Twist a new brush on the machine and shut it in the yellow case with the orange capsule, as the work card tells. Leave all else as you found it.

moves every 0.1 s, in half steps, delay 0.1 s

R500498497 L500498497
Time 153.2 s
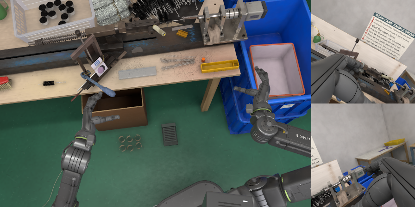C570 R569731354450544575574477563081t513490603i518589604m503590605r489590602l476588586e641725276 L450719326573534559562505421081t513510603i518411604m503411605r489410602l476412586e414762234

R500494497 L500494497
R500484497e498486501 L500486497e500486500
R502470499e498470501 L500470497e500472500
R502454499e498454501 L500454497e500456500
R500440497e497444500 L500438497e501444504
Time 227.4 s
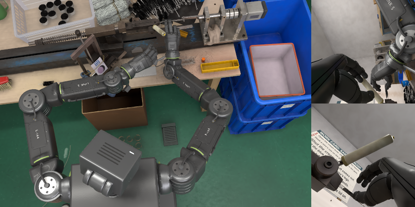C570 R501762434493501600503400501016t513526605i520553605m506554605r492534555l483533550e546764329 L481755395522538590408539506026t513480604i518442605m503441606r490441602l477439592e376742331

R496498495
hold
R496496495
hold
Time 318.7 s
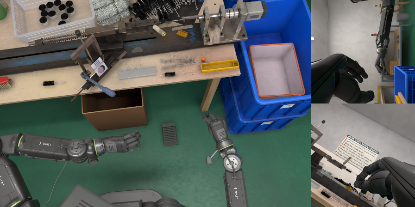C570 R539773330463555574485417554000t513546603i522541602m504540600r492535551l482534546e557779209 L468754309559550563420544541026t513480604i518442605m503441606r490441602l477439592e346737290

R524460458504494482500m499503502
R515472470502496486500
R509484481
Rm500503502
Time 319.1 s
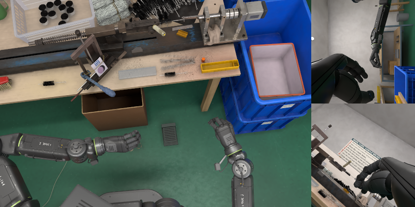C570 R543767325466557574476418552000t513546603i522541602m503540600r492535551l482534546e556777206 L468754309559550563420544541026t513480604i518442605m503441606r490441602l477439592e346737290

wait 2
R496498495
hold
B501500500
B508497499
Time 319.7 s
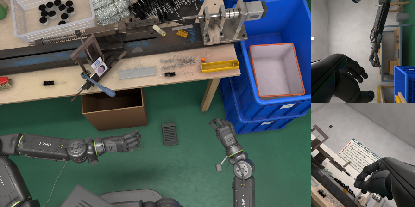C570 R543767324466557574476418552000t513546603i522541602m504540600r492535551l482534546e556777206 L468754309559550563420544541026t513480604i518442605m503441606r490441602l477439592e346737290

B521491498
B535485498
B547480496
B554476493
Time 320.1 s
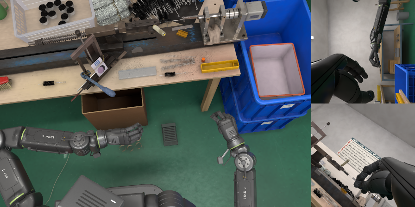C570 R547767336466557575476418552000t513546603i522541602m504540600r492535551l482534546e560777218 L472754321559550563420544541026t513480604i518442605m503441606r490441602l477439592e350737303

B554476495
B547480498
B536486499
B521493499
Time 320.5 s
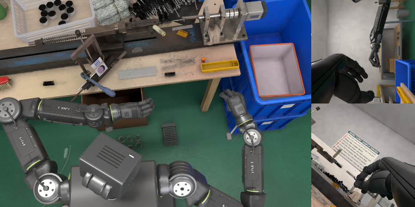C570 R556768357467558575477418553000t513546603i522541602m504540600r492535551l482534546e567777237 L481755342560551562420544542026t513480604i518442605m503441606r490441602l477439592e358737324

hold
hold
hold
hold
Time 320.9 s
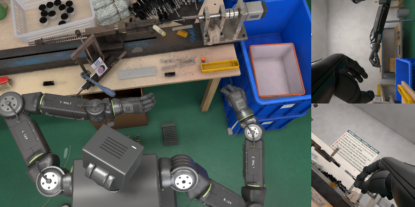C570 R556767356467557575477418552000t513546603i522541602m504540600r492535551l482534546e567777238 L481754342560550562421543542026t513480604i518442605m503441606r490441602l477439592e359737326

hold
hold
hold
hold
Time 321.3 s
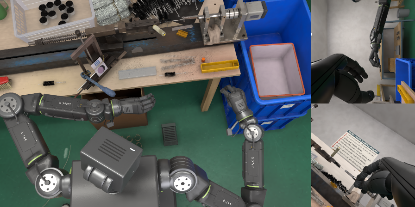C570 R556767358467557575477418553000t513546603i522541602m504540600r492535551l482534546e567777239 L481754343560550562420544542026t513480604i518442605m503441606r490441602l477439592e359737326

hold
hold
L498502497
R494498499
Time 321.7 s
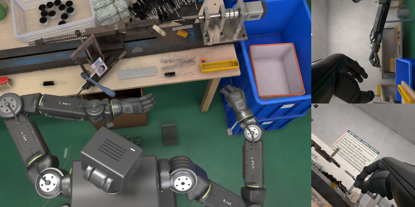C570 R556767358467557575477418553000t513546603i522541602m504540600r492535551l482534546e567777239 L481754343560550562420544542026t513480604i518442605m503441606r490441602l477439592e359737326

R487496502501498502500
R473492510505494504500i501500499m501503501
R456486522507490507500
R439480532511484509500
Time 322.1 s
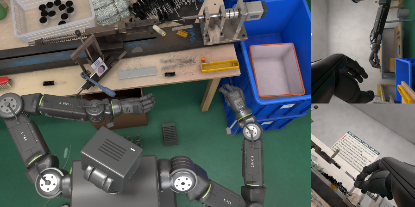C570 R553766359464556575477417550000t514546603i522541602m504540600r492535551l482534546e568778241 L481754343560550562420544542026t513480604i518442605m503441606r490441602l477439592e359737326

R422472539513480511500
R404464542514476512500
R391456544517474513500m500502502
R377450541517470513500i502499500
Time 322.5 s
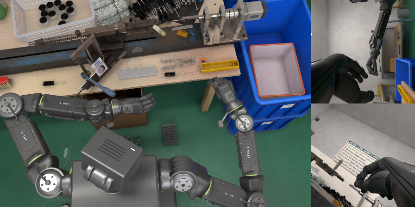C570 R539761367452547574477412541000t514546603i522541601m504540600r492535551l482534546e571779252 L481754343560550562420543542026t513480604i518442605m503441606r490441602l477439592e359737326

R368444538517468510500
R363438532516468508500e515494627
R361438526513468505500e514480626
R365440518512470499500e511468622
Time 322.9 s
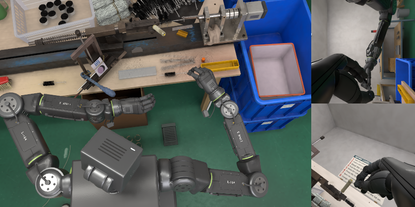C570 R517752373437538567475408529000t514546603i522541602m504540600r492535551l482534546e575777269 L481754343560550562420543542026t513480604i518442605m503441606r490441602l477439592e359737326

R372446511508474494500i502500500e510456613
R386454506507478490500e508446600
R402464501504484485500e508438583
R424474500502492482500t494494501e506432567
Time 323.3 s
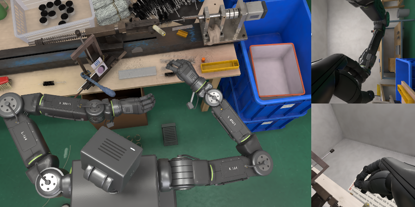C570 R498744375430539560468408522000t514546603i522541602m504540600r492535551l482534546e578766285 L481754343560550562420544542026t513480604i518442605m503441606r490441602l477439592e359737326

R450484502498500480500e508428546
R473490507498508480500e510426527
R498496511495516479500m499503502
R523500515495524479500
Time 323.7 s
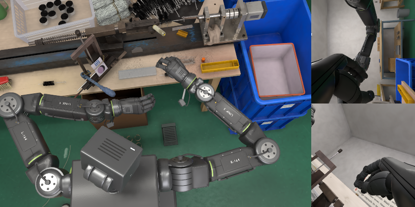C570 R492743376436547561458412524000t513545602i522541602m504539600r492535551l482534546e580752290 L481754343560550562420544542026t513480604i518442605m503441606r490441602l477439592e359737326

R549504517492530481500
R570506516491534484500
R585508513490538490500
R593512510490540493500
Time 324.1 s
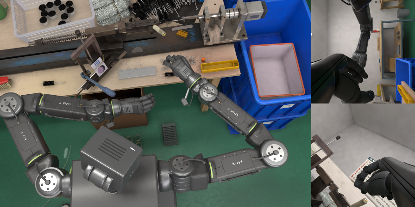C570 R503745379451555568456417535000t513545602i522541602m504539600r492535551l482534546e582742283 L481754343560550562420544542026t513480604i518442605m503441606r490441602l477439592e359737326

R596514503488542497500
R595518498487540499500e505502449 Le528496519
R589520493488538504500e503518453 Le527496517
R581522489489532505500e502532462 Le527496517
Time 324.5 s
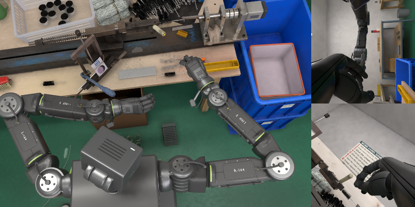C570 R520748380468560573465421550000t513545602i522541602m504539600r492535551l482534546e583739272 L481754343560550562420544542026t513480604i518442605m503441606r490441602l477439592e359737326

R571524489489528508500e501528467 Le527494517
R558522488490524507500e500524476
R546520489491520509500e497522485
R533518488493516507500e499518491
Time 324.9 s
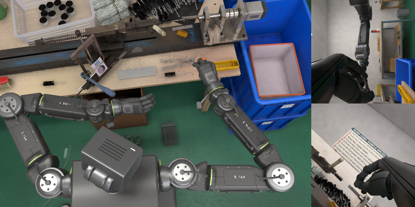C570 R531753378476563574476422558000t513545602i522541602m504539600r492535551l482534546e583743265 L481754343560550562420544542026t513480604i518442605m503441606r490441602l477439592e359736326

R523512491495512506500e498516501
R513506493
R505502496498504501500
hold
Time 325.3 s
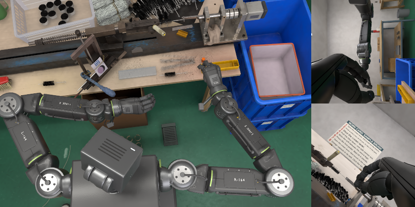C570 R534754378478564573481423561000t513545602i522541602m504539600r492535551l482534546e583745263 L481754343560550562420544542026t513480604i518442605m503441606r490441602l477439592e359736326

R498498497i501499500
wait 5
R498494494
Rm500504502
hold
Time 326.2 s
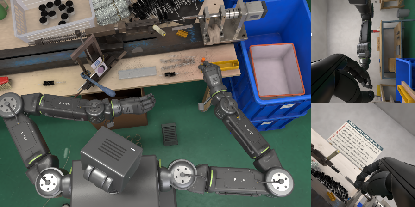C570 R534755377478564573481423562000t513545602i522541602m504539600r492535551l482534546e583745262 L481754343560550562420544542026t513480604i518442605m503441606r490441602l477439592e359736326

R496496495
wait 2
R498496497i501499499m500503501
Rt495492502i503504501
Rt494484504i504512503m500511504r500498503l501499501
Rt494468505i503530504m499525506r499499524l503495511
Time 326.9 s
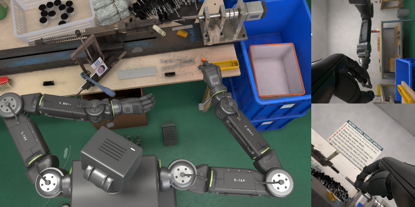C570 R534754377478564573481423562000t513545602i523542602m504540599r492535551l482534546e583745262 L481754343560550562420544542026t513480604i518442605m503441606r490441602l477439592e359736326

Rt492457503i499540500m498538505r498522548l501505534
Rt499458498m499539500r497551546l496533543
Rt502473496i495521497m499528499r498556526l493557527
Rt504483496i497507499m500514498l495546508
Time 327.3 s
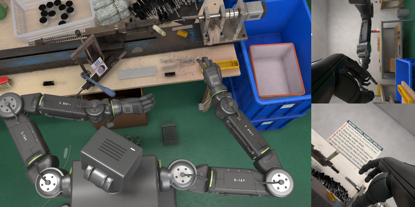C570 R534754377478564573481423562069t507500606i524582604m502581605r489565603l482549588e583745262 L481754343560550562420544542026t513480604i518442605m503441606r490441602l477439592e359736326

Ri496502501m501506500
Rt502496499r500505499l499507497
R496496498t501506502i498494501m501495501r500499499l499500500 L499500498
R487500512t501513502i499485500m500488500r500493500l500494503 L500498510504496502500
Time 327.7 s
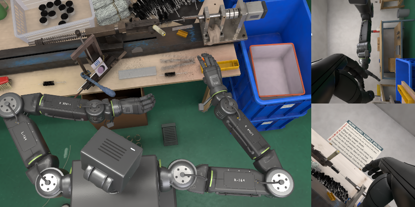C570 R534754377478564573481423562081t511489603i519586604m503590604r489589602l477584588e583745262 L481754343560550562420544542026t513480604i518442605m503441606r490441602l477439592e359736326

R475504533t501516501i499485500m500486500r500488500l500491504 L504496526511490505500
R454512563t501512500i499485500m500487500r500488500l500491503 L512492551519482509500
R440520588t501509500i500493501m500487501r500489500l500489501 L519490570525476514500
R427524604t501511500i499494501m500488501r500488500l500488500 L521486584529472516500
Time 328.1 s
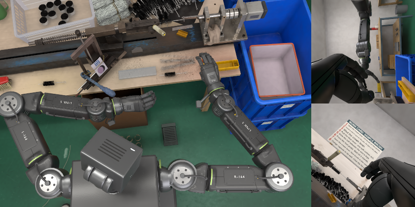C570 R530756383478564573481424562053t512506604i518568605m503574605r489576602l477574592e583744274 L483753349555548568417539540026t513480604i518442605m503441606r490441602l477439592e362733328

R422526608t501506500i500495501m500490501r500488500l500496500 L523484590530472518500
R428520596t500504500m500495500r500495500l500496500 L523482590533470518500
R440516575t500503500i500497500m500497500r500495500 L524484591533470518500
R461510545t500504500 L524484591533470518500
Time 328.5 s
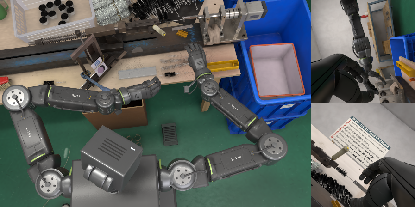C570 R519761401478565573481424562037t513513605i518563606m503563605r489565602l477566592e579739296 L486751364539540583408524531026t513480604i518442605m503441606r490441602l477439592e372726332

R478502521t500507499i500495499m500497499 L524484591533470518500
R489498505t500501500i500499500m500499500 L523484590532470517500e601478524
Rt499500500i500501500 L521486591529470516500e601482521
Rt500499500 L519492588525476514500e597492519
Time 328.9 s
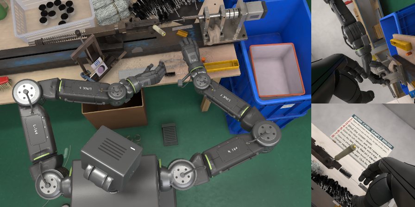C570 R516762405478564573481424562030t513518604i518560605m503561605r489562602l477564592e577739300 L490748380521528594402510519026t513480604i518442605m503441606r490441602l477439592e382721334

L515498586520482510500e589506517
L510506579513488508500
L506510574
L503512562
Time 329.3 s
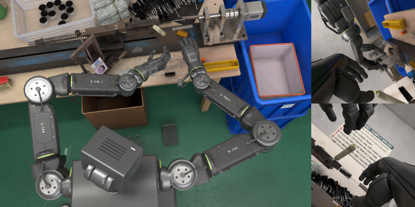C570 R516762405478564573481424562032t513517604i518562605m503561605r489562602l477564592e577739300 L492747394510519598400503509026t513480604i518442605m503441606r490441602l477439592e390721336

L501512549
L499508530
hold
hold
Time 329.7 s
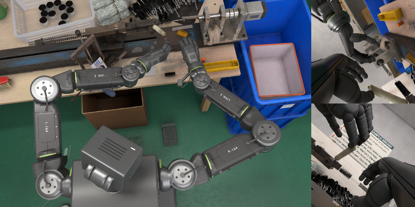C570 R516762405478564573481424562032t513517604i518562605m503561605r489562602l477564592e577739300 L493748402509518598400502509026t513480604i518442605m503441606r490441602l477439592e392723337

hold
hold
L496506508
L497508520
L498510536
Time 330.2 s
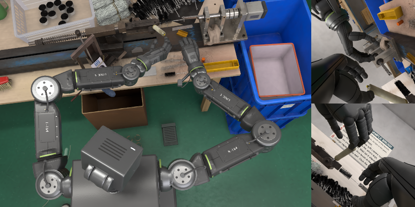C570 R516762405478564573481423562032t513517604i518562605m503561605r489562602l477564592e577739300 L493748404509518598400502509026t513480604i518442605m503441606r490441602l477439592e393724337

L499512547
L500512554
L495512555500500497500
L478504541502500486500
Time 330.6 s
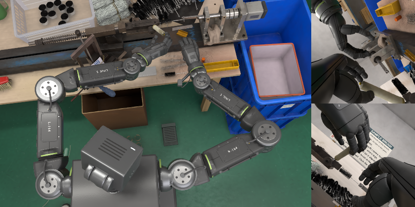C570 R516762405478564573481423562032t513517604i518562605m503561605r489562602l477564592e577739300 L494749411509518598400502509027t513480604i518442605m503439606r490441602l477439592e396727338

L459496522503500473500m500502499
L444492501503500463500m500501500
L434492493504500458500
L429500490506500457500
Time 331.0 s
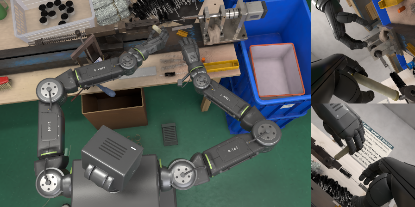C570 R516762405478564573481424562032t513517604i518562605m503561605r489562602l477564592e577739300 L489749415512516598402516509028t513480604i518439605m503440606r490441602l477439592e388739338

L427510491507500455500i500503500e482638486
L427520491507498455500i500504500m501502499
L431526490507498455500
L443528492506498461500i499504499
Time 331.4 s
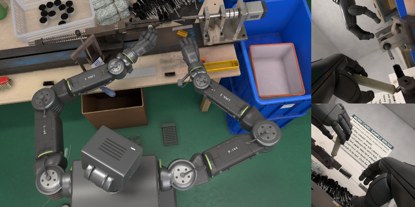C570 R516762405478564573481423562032t513517604i518562605m503561605r489562602l477564592e577739300 L479749414515510598408539510027t513480604i518440606m503440606r490441602l477439592e380760334

L454526494505498469500m500503499
L469518495m500503499
L480510497503498490500
L489504495
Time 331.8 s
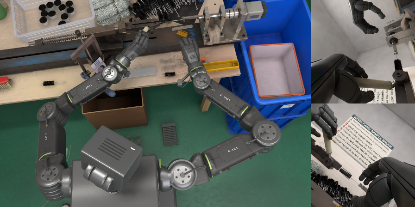C570 R516762405478564573481423562032t513517604i518562605m503561605r489562602l477564592e577739300 L472753414516506599415552511025t513480604i517442605m503442605r490441602l477439592e380775329

hold
hold
Li501501500
R490494507503502500500 L495496489
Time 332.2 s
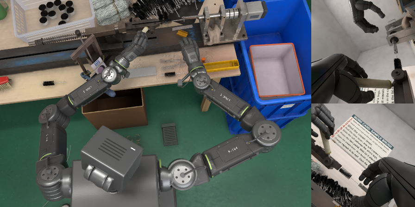C570 R516762405478564573481423562032t513517604i518562605m503561605r489562602l477564592e577739300 L472754414516505599416553511026t513480604i517442605m503442605r490441602l477439592e381776328

R478492524504506502500 L494496475
R459490549508512501500e460498575 L492488454500500503500i500501500
R438486574511518502500e438496606 L487480431498502504500
R423484592514522502500e420498622 L477460416492504503500i500499500e491472509
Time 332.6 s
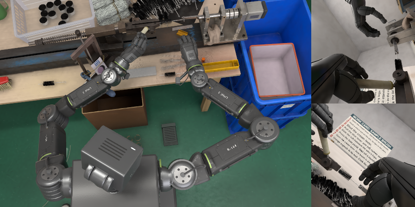C570 R513761410480563575484422561032t513517604i518562605m503561605r489562602l477564592e573738308 L471753410515505599416552510026t513480604i518443605m503441605r490441602l477439592e377774328

R415482601517522503500e403504626 L462438409485508503500e446410514
R426490595515520504500e405514610 L453416408480512502500m500500501e434374515
R444500580511514502500e417522584 L445402409475514503500
R465512564508510501500 L443398408472514503500m500499500
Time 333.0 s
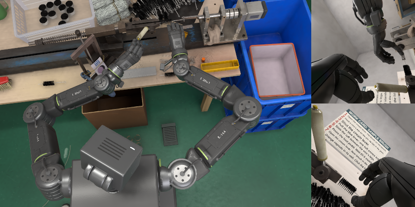C570 R501759427488557582492418556032t513517604i518562605m503561605r489562602l477564592e559737326 L466743396519513597415552510025t513480604i518442605m504443605r490441602l477439592e363758327

R480522551 L442396406471514501500
R490524541 L444396405471514501500
R493524532 L443396408471514501500m500499500
R495516521 L448404414474514501500
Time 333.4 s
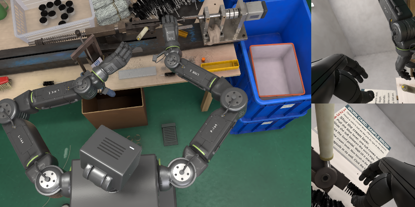C570 R498762436490554583494416554032t513517604i518562605m503561605r489562602l477564592e553740331 L458727382526528592415552508026t513480604i518442605m504442605r490441602l477439592e350736320

R495508511500500500500 L456418428478512501500
L467440447484510499500
L481466470
hold
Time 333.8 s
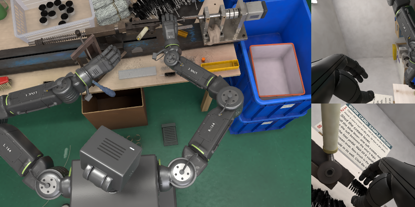C570 R498764438490555583494416554032t513517604i518562605m503561605r489562602l477564592e552741332 L452715371532538587415553508026t513480604i518442605m504441605r490441602l477439592e343723310

hold
L495500496500500500500
hold
Rt500502500i500497500m500497500r500497500l500497500
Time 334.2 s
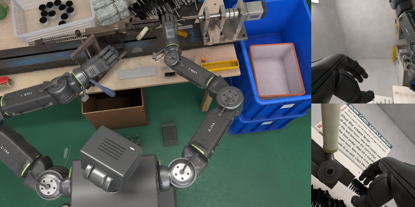C570 R498764438490555583494416554032t513517604i518562605m503561605r489562602l477564592e552741332 L451714370532539586415553508026t513480604i518442605m504441605r490441602l477439592e343723309

R496498495t500505500i500495500m500495500r500494500l500495500
Ri500495500m500495500l500495500
Rt500504500i500495500m500495500r500494500l500495500
Rt500503500i500495500m500495500r500494500l500495500
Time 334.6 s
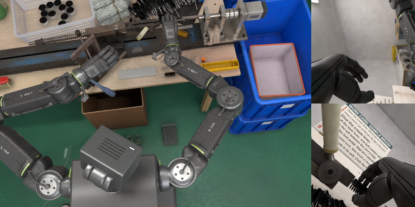C570 R498764438490555583494416554023t513522604i518557605m503557605r489557602l477559592e552741332 L451714370532539586415553508026t513480604i518442605m504441605r490441602l477439592e343723309

Rt500503500i500495500m500494500r500494500l500495500
Rt500504500i500494500m500494500r500499500l500495500
Rt500499500i500494500m500500499l500495500
Rt500503499i500498499m500498499r501497499l500494500
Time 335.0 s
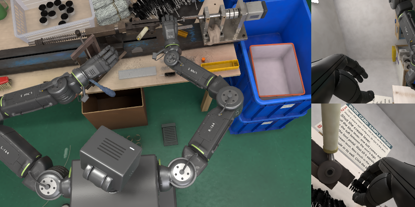C570 R498764438490555583494416554017t513523605i518552606m503552606r489554603l476553592e552741332 L451714370532539586415553508026t513480604i518442605m504441605r490441602l477439592e343723309

Rt501508498i499496498m500497498
Rt501510498
Ri500495499m500496499
hold
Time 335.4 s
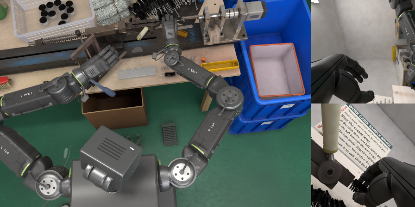C570 R498764438490555583494416554016t513524604i517552605m503552605r490553603l476548592e552741332 L451714370532539586415553508026t513480604i518442605m504441605r490441602l477439592e343723309

hold
Ri499495498
hold
hold
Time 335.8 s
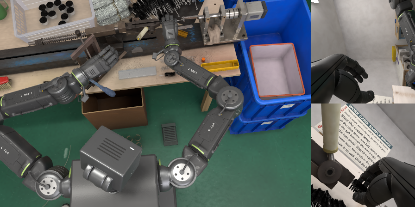C570 R498764438490555583494416554016t513524604i518552606m503552606r490553603l476548592e552741332 L451714370532539586415553508026t513480604i518442605m504441605r490441602l477439592e343723309

R498494497501500504500
R498490497500500510500e494506505
R498484497498500518500
R499480496498500524500
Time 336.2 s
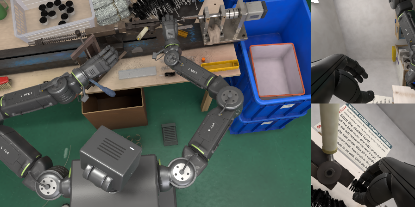C570 R498763438489555583496416555016t513524605i517552605m503552606r490553603l476548592e552741332 L451714370532539586415553508026t513480604i518442605m504441605r490441602l477439592e343723309

R499478491499500523500
R501484487498500518500
R500490480
R501494474
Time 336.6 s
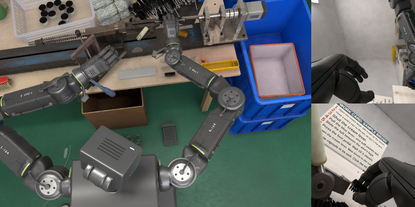C570 R498761437482554582506417556016t513524605i517551605m503552606r490553603l476548592e553741331 L451714370532539586415553508026t513480604i518442605m504441605r490441602l477439592e343723309

R502498464
R503502453497500500500
R510510431486498498500e533496471 Le528498532
R516520412473496497500e546484457 Le528500532
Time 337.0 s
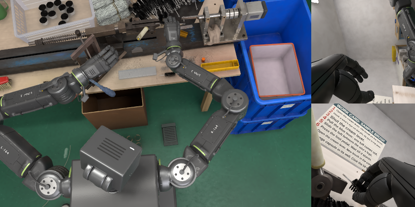C570 R499761432482555582506418557016t513523605i517551605m503551606r490551602l476548592e558740327 L451714370532539586415553508026t513480604i518442605m504441605r490441602l477439592e343723309

R523528402463494497500e552478445 Le528492529
R530534402459494498500t499510497r499500500e554478439
R545534416456492497500
R559534431453490499500 L496500498
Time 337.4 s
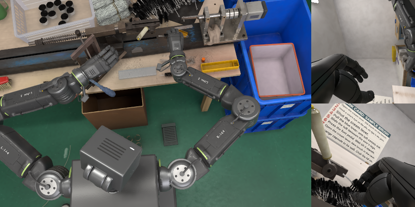C570 R503766417481569570504430571015t513524605i517552605m503551606r489552602l476548592e566736317 L451714370532539586415553508026t513480604i518442605m504441605r490441602l477439592e343722309

R571532449451490501500
R582532460449490505500
R587530467449490505500
R590532467447490506500e513480471
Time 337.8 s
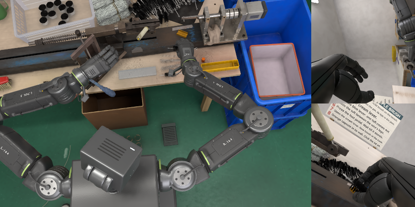C570 R515772408477585547500451587015t513524604i517552605m503551606r489552602l476548592e573732307 L451714370532539586415553508026t513480604i518442605m504441605r490441602l477439592e343722309

R589530470449490505500e510498480
R589530470450490506500e506508491
R589532473453488507500e501514502
R587532474457488506500
